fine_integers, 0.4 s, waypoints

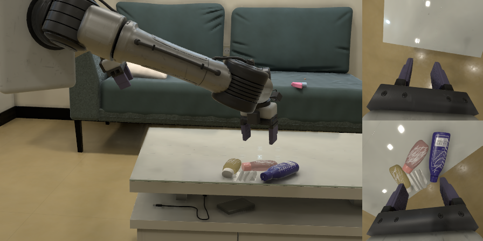R 615 -264 125, 18 2 -98, 32 -95 4, 72. L 422 160 248, 48 -9 -87, -64 -72 -28, 42. Base. Camera -427 -1154 509, 62 75 -24, 77 -63 2
61504,-26353,12475,30799,5153,2777,7200,42171,16018,24850,-27121,11355,-7534,4237,0,0,0

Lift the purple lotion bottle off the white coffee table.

63544,-30407,9705,31339,1172,3330,7200,44222,12085,24260,-24923,13673,-8281,4237,0,6,1
